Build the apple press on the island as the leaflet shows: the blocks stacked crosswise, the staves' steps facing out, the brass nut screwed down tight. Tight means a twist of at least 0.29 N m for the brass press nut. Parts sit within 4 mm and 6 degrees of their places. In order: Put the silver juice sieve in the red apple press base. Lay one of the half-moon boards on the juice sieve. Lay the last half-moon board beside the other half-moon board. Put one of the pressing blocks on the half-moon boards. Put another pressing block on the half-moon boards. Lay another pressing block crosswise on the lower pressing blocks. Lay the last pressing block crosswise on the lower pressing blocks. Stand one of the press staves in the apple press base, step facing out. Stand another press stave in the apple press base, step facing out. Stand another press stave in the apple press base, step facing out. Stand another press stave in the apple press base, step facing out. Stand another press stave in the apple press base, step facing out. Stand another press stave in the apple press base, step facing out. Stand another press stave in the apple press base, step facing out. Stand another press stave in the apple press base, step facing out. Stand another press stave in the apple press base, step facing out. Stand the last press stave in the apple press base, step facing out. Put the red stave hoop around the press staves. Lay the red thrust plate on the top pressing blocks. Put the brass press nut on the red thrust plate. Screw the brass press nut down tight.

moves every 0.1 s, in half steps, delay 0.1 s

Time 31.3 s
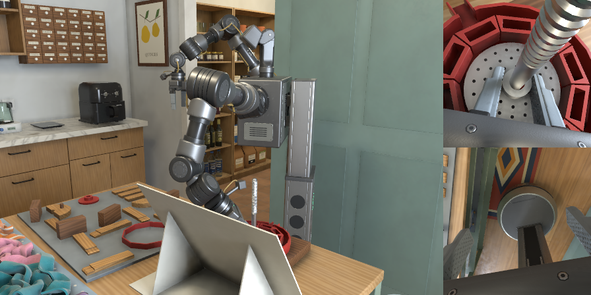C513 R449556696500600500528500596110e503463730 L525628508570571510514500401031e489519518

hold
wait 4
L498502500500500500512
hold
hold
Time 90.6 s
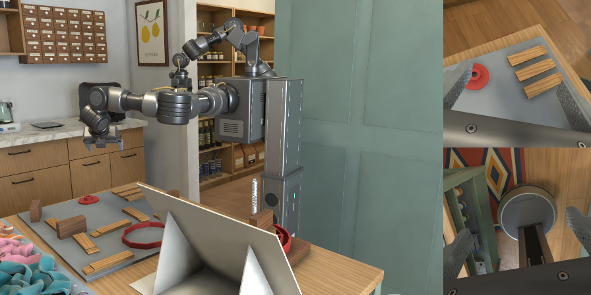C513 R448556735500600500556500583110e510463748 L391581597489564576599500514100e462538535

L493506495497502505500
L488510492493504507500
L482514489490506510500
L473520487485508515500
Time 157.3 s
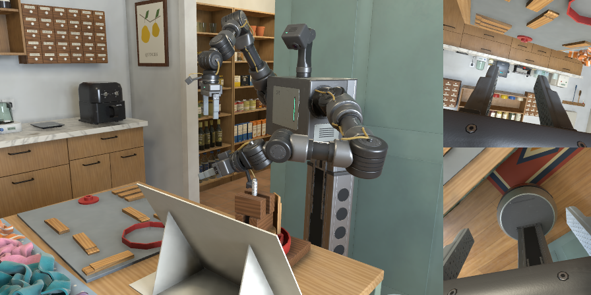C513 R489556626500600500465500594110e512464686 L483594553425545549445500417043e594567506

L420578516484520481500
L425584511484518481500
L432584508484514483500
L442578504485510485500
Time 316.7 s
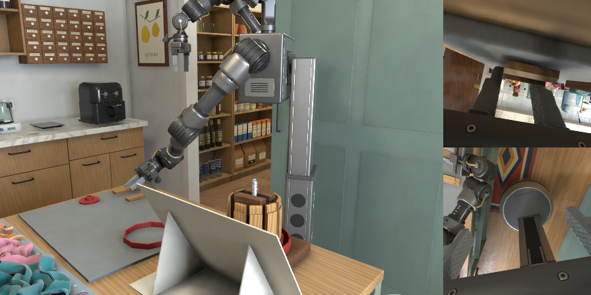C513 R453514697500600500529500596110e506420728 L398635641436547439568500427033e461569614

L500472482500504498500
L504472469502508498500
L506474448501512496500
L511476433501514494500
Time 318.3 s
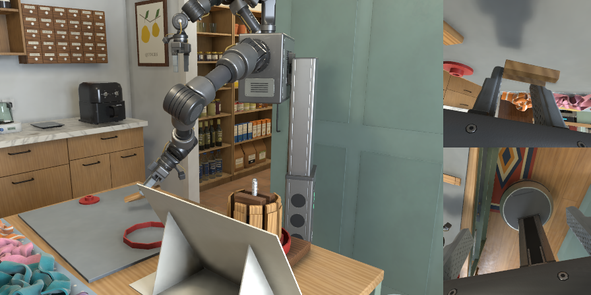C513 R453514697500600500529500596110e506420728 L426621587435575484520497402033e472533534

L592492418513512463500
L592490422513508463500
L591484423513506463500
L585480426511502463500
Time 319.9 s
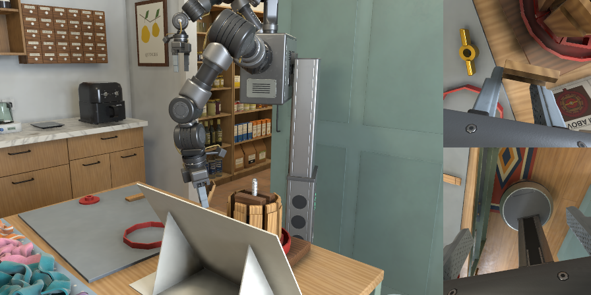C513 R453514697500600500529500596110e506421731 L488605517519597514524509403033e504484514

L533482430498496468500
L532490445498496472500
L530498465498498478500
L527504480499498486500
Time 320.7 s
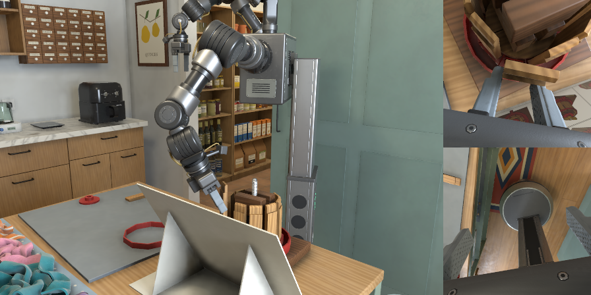C513 R453514697500600500529500596110e506421731 L501602501544588514529501404033e498491514

hold
hold
hold
hold
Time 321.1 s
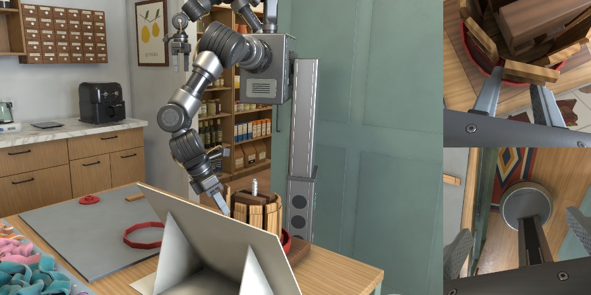C513 R453514697500600500529500596110e506421731 L502604501545588514529500404033e498491514

hold
hold
L496502501
L494502501
hold
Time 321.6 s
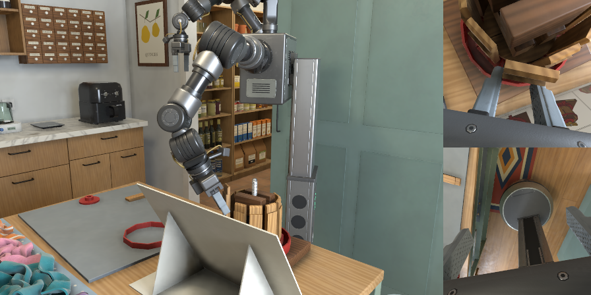C513 R453514697500600500529500596110e506421731 L502604501545588514529500404033e498491514

hold
hold
L498502500
L500504502
L500506502
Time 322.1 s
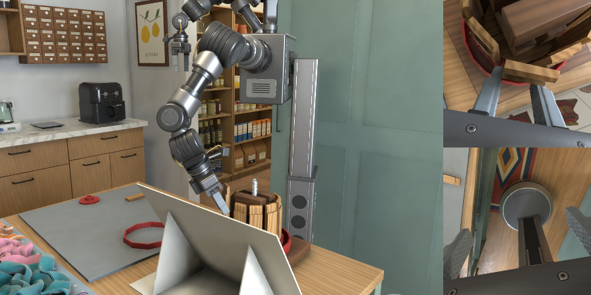C513 R453514697500600500529500596110e506421731 L502604502545588514529500404033e498491514

L502508502
L505510503
L505512503
L505512503
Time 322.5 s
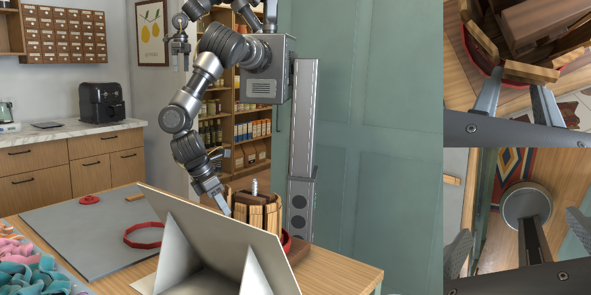C513 R453514697500600500529500596110e506421731 L503605502545588514529500404033e498492514

L504510501
L504510501498500502500
L503512504
L503512504
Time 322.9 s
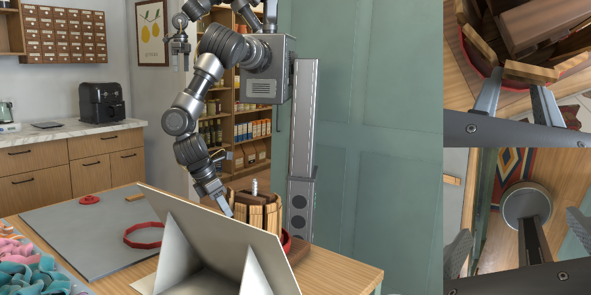C513 R453514697500600500529500596110e506421731 L505607503544589513529500404033e498492514

L500512502
L500514500
L498514500
L498514500
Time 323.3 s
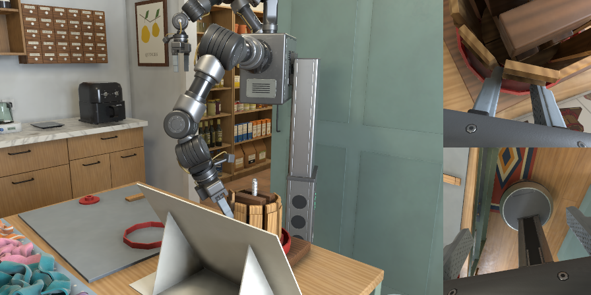C513 R453514697500600500529500596110e506421731 L505609503544589513529500404033e498493514

L498514500
L496514501
L498514500
L498514500
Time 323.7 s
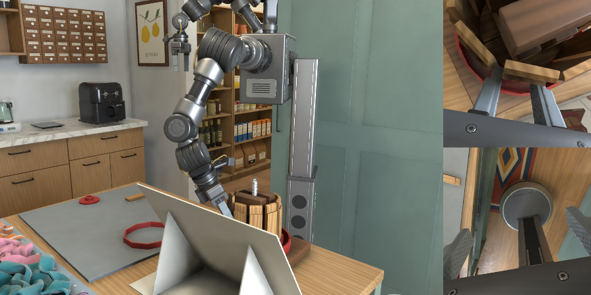C513 R453514697500600500529500596110e506421731 L505611503544589513529500404033e497495514

L498514500
L496514501
L496514501
L496514501
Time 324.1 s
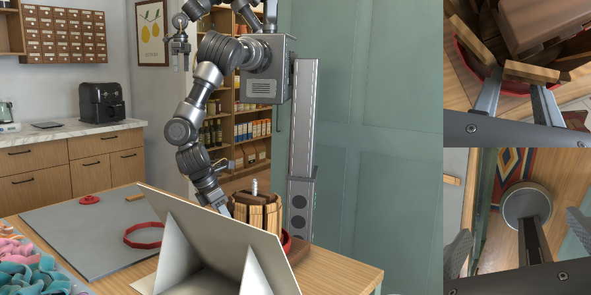C513 R453514697500600500529500596110e506421731 L505614503544589513529500404033e496497515

L498510500
hold
L498506500
hold
hold
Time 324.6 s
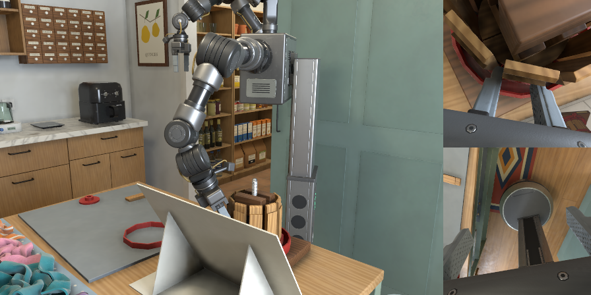C513 R453514697500600500529500596110e506421731 L505615503544589513529500404033e496498515

hold
L498502498
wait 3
L498502500500500500510
L496502501500500500506
hold
hold
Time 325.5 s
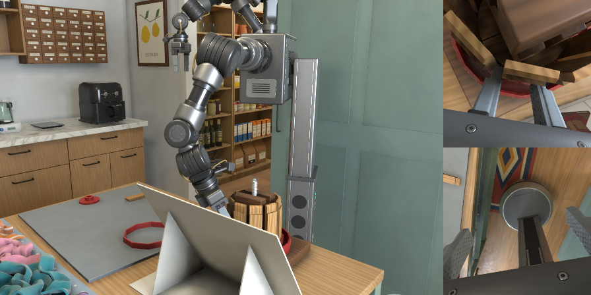C513 R453514697500600500529500596110e506421731 L506615503544589514529500404037e496498515

hold
hold
L496504499
L493502497
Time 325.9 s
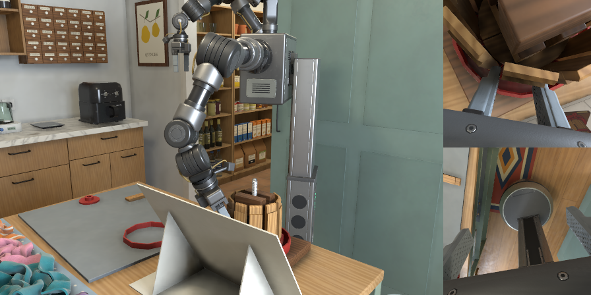C513 R453514697500600500529500596110e506421731 L505615503544589514529500404039e496498515

L487498496
L481494496
L476488495
L473482495
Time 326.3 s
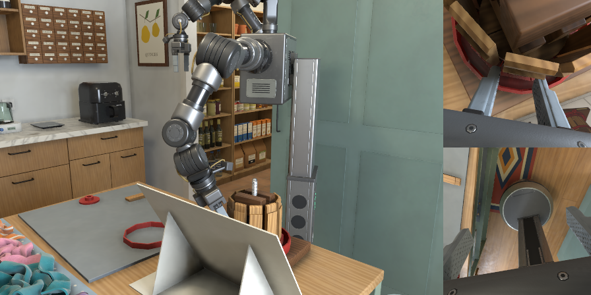C513 R453514697500600500529500596110e506421731 L504614502544589514529500404039e496498515

L466478503
L460478516498498500500
L456480533496496503500
L453486550497494505500
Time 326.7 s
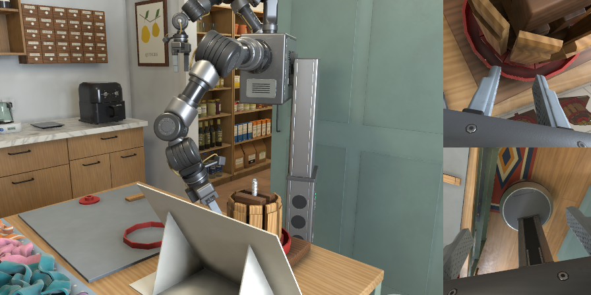C513 R453514697500600500529500596110e506421731 L498609503544589513529500404039e495497515

L447494570495492507500
L444500585493492507504
L438508598493490507500
L437516604493490507500
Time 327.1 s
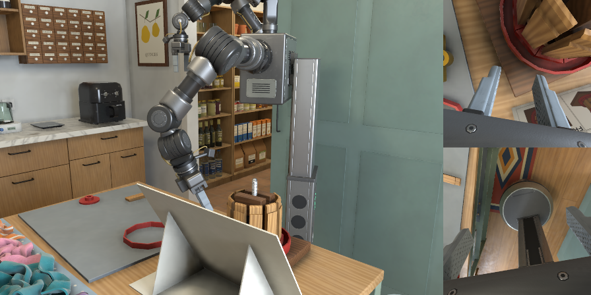C513 R453514697500600500529500596110e506421731 L488607515539591512534498406042e496495515

L436520607494490509500
L436520607494490509500
L434520609494490509500
L434520609494490509500
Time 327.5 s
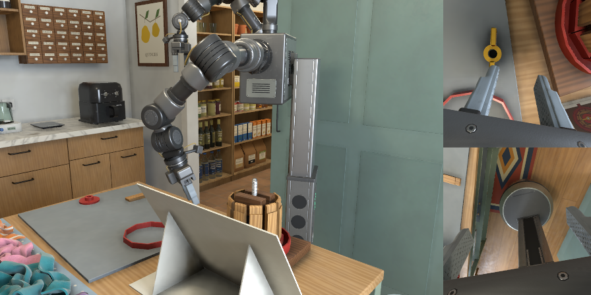C513 R453514697500600500529500596110e506421731 L476610536533594510541495409043e491501516

L434518607494488511500
L436518607494488511500
L438518606494490509500
L434520609494490509500
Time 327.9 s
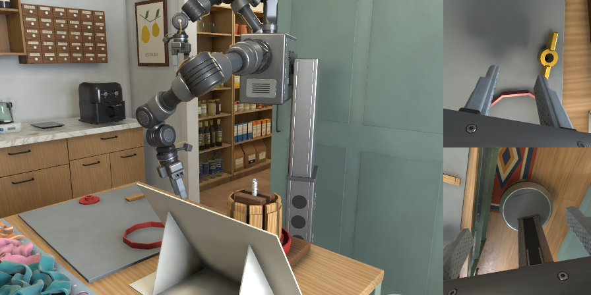C513 R453514697500600500529500596110e506421731 L463613560524597508549495413043e480516523

L433520605494490509500e442552548
L436520607496488511500e439540553
L436518609496488511500e433528560
L436518609494488511500e424516570
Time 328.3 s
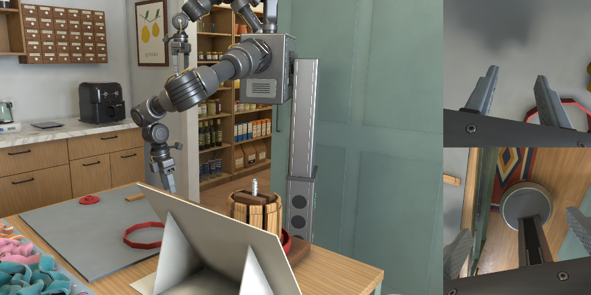C513 R453514697500600500529500596110e506421731 L452616578518598506554495416043e470524532

L434518607494490511500e422506577
L435518605494490511500e427506582
L434518607496490511500e434512587
L437518604496488511500e440506588
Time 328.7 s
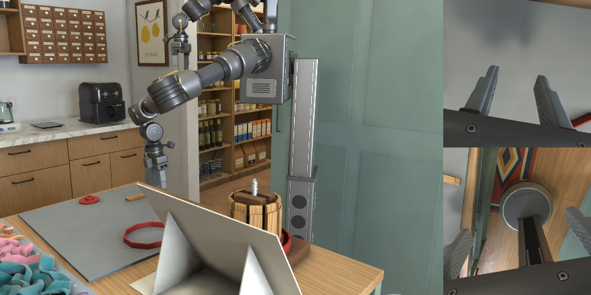C513 R453514697500600500529500596110e506421731 L439619599510599503561496421043e454528548

L442518595496490511500e450506586
L448516584498490509500e459508582
L458514564499492506500
L466512546499494506500
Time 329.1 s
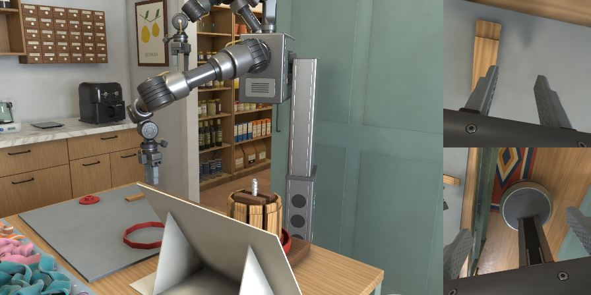C513 R452514699500600499530501596110e506420729 L427622622503600501567498426043e442530568

L478508525
L488506511501498504500
L492506502
hold
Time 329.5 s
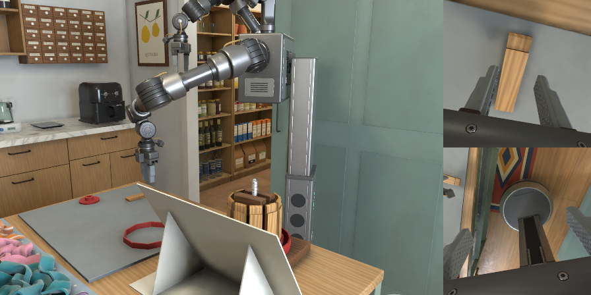C513 R453514697500600500529500596110e506420728 L423623627500600500569500428043e441531572

L497504505
hold
hold
hold
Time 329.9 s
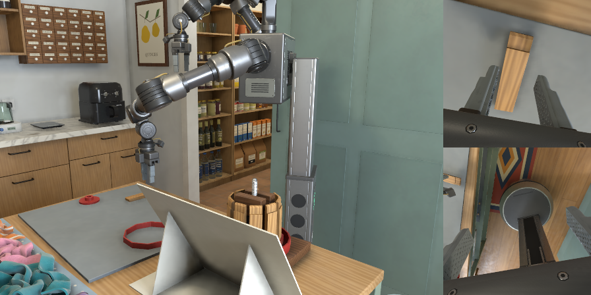C513 R453514697500600500529500596110e506420729 L423623627500600500569500428043e441531573

hold
L498506490
hold
hold
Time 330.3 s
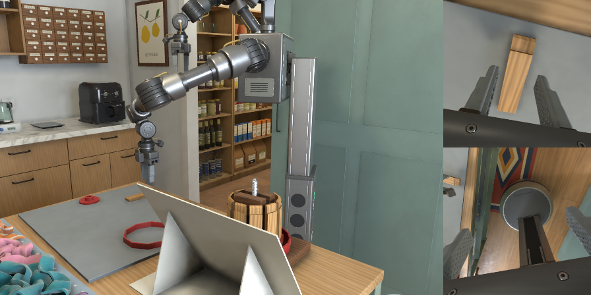C513 R453514698500600499529501596110e506420728 L423623628500600500569500428043e441531572

hold
hold
hold
L498506500
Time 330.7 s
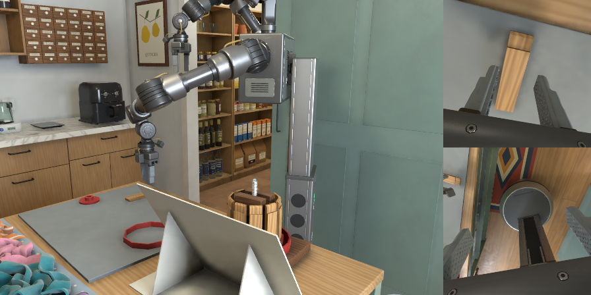C513 R453514697500600500529500596110e506420728 L423623627500600500569500428043e441531572

L497510496
L499516494
L499518496
L500522498
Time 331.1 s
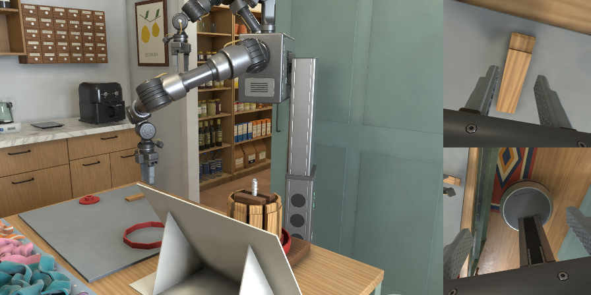C513 R453514697500600500529501596110e506420728 L423624627500600500569500428043e441532573

L498524500
L500526500
L500522500
L498516498
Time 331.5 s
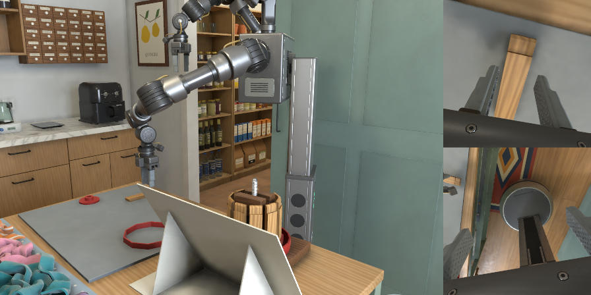C513 R453514698500600500529501596110e506420728 L423628628500600500569500428043e442534574

L497512496
hold
hold
hold
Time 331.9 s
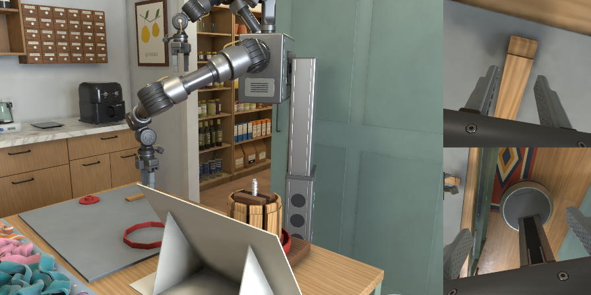C513 R453514697500600500529500596110e506420728 L423630627500600500569500428043e442535574

hold
L500504498
L502504498
hold
hold
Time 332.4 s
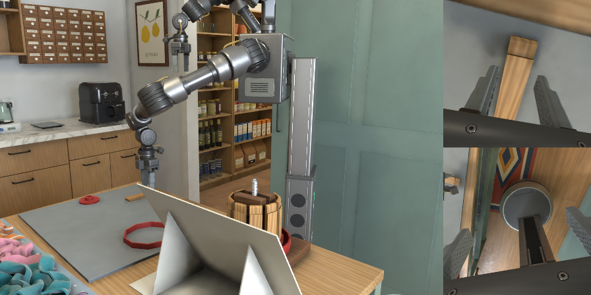C513 R453514697500600500529500596110e506420728 L423630627500600500569500428043e442535574

hold
L500506498
L500510498
L500518498
L500522498
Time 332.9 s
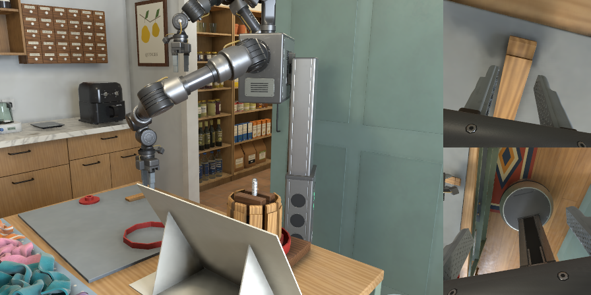C513 R453514697500600500529500596110e506420728 L423631627500600500569500428043e442536574

L500526498
L498528498
L498528498
L498524498
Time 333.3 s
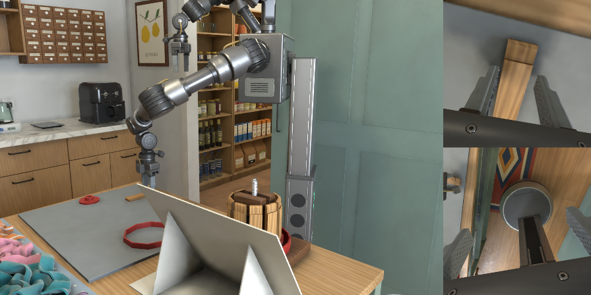C513 R453514697500600500529500596110e506420728 L423635627500600500569500428043e443538575

L500518500
hold
L500506498
L498504498
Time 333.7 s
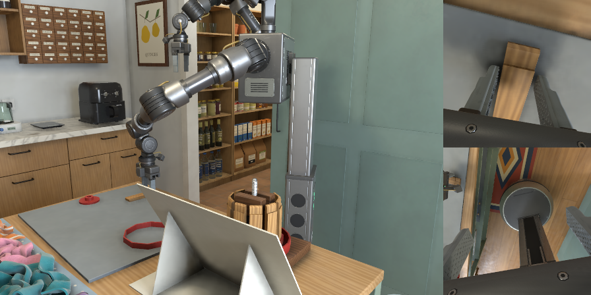C513 R453514697500600500529500596110e506420728 L423638627500600500569500428043e443539576

L498504498500500500460
L498504498500500500460
L498504498500500500460
L500504498500500500465
hold
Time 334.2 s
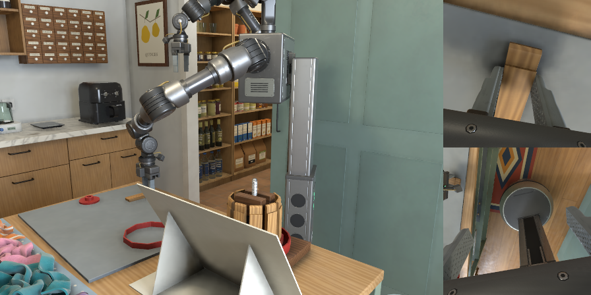C513 R453514697500600500529500596110e506420728 L423638627500600500569500428033e443539576

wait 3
L498500498
L498496498
L498488498
L500482498
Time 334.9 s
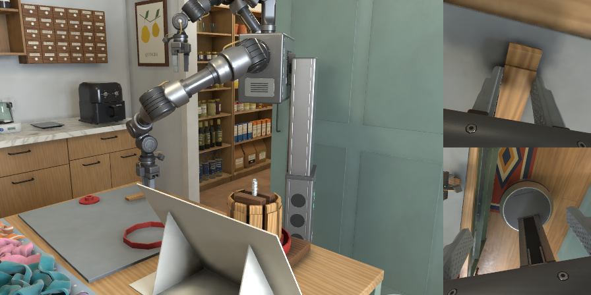C513 R453514697500600500529500596110e506420728 L423637627500600500569500428033e443539576

L500476498
L500472498
L500474498
L498478498
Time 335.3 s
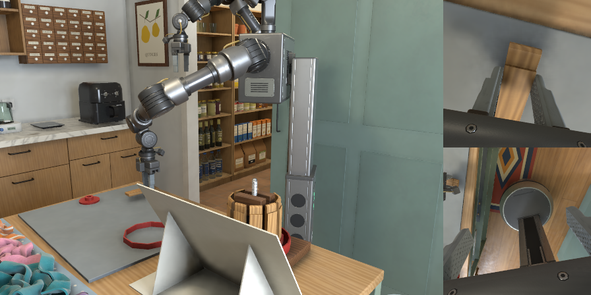C513 R453514697500600500529500596110e506420728 L423632627500600500569500428033e443537574

L498484498
L500490498
hold
hold
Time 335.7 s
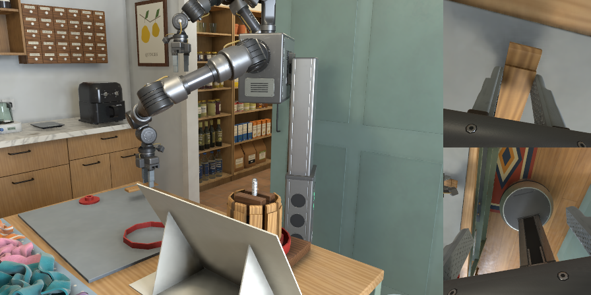C513 R453514697500600500529500596110e506420728 L423628627500600500569500428033e442534573

hold
B498500504
B493500517
B486500534
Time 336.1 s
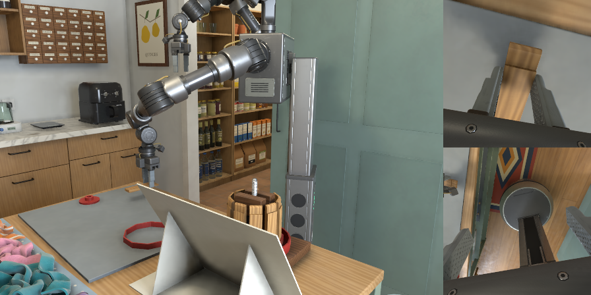C513 R453514696500600499528501596110e506420728 L424628626500600500570500429033e443534573

R502500489 L502502491 B480499547
B475499554
R506498489 L504502491 B473499557
B474499556
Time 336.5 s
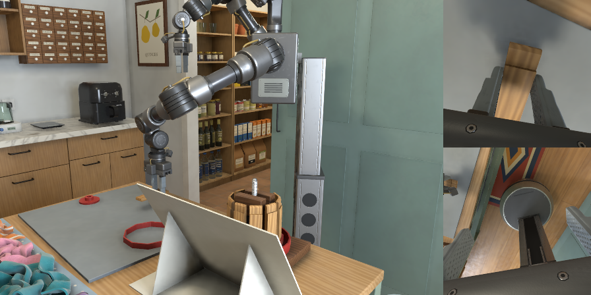C513 R457514676500600500512500599110e505421717 L441629602500600500581500441033e465534555

B479500548
B484500537
L486504513 B491500521
hold
